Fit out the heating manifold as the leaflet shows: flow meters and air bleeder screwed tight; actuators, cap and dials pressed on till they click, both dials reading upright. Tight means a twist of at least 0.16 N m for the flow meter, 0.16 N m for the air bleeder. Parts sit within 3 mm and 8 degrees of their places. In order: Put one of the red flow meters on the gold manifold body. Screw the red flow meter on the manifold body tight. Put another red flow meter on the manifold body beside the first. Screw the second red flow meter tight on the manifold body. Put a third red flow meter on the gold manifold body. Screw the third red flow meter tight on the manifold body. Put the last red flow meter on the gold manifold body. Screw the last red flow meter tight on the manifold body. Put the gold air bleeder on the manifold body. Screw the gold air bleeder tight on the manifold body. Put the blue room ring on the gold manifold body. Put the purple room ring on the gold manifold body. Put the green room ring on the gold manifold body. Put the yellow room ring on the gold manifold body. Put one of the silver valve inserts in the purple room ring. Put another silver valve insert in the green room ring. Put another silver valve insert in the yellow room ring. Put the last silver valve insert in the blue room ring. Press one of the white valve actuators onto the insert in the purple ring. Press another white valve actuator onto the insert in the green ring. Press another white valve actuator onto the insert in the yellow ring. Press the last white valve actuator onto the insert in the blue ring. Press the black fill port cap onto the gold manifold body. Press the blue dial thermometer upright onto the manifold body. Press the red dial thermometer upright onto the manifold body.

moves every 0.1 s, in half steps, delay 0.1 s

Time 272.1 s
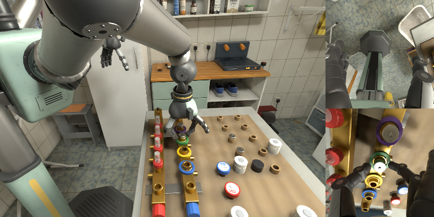C531 R511599364500600501594500535034t500473645i523595635m500525646r477591638e479496304 L436562459500600500582500443126t500576645i523426647m500426647r477426647e364472481

R498494498i500503497r500507494
R498490498i500504497
R496484501i500504496r500502498
R496476501r500502498
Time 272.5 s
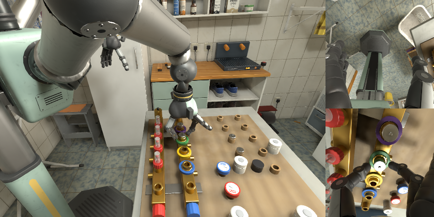C531 R511597363500600501594500535034t500473645i523599632m500525646r477599633e478495303 L436562459500600500582500443126t500576645i523426647m500426647r477426647e364472481

R515464503500502500500
R541454509500506500500
R567464515498508500500e531486538
R589486521498508500500r500503498e547490555
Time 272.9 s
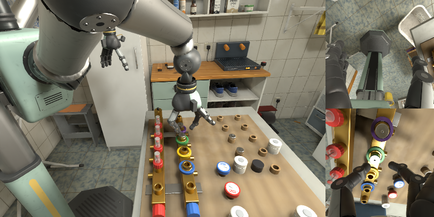C531 R516591364500600501594499533034t500473645i523602629m500525646r477598633e479494305 L436562459500600500582500443126t500576645i523426647m500426647r477426647e364472481

R598508523500510500500e560514554
R598518523500510500500r500504496e563532549
R597524519500508498500r500503497e561538552
R592528518500508498500e559540558
